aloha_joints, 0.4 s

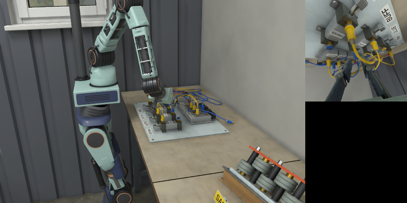R joints 62 41 1 125 55 60 15, 343 -144 964, 45 66 -60, -83 56 0, 28. Torso joints 437. Base. Camera -3 -1430 1454, 19 92 -33, 98 -21 -3
[1.074, 0.709, 0.023, 2.186, 0.960, 1.043, 0.266, 0.21, 0.437, 0.000, 0.000, 0.000]

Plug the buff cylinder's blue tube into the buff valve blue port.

[0.813, 0.505, -0.015, 1.985, 0.612, 1.134, 0.591, 0.21, 0.437, 0.000, 0.000, 0.000]
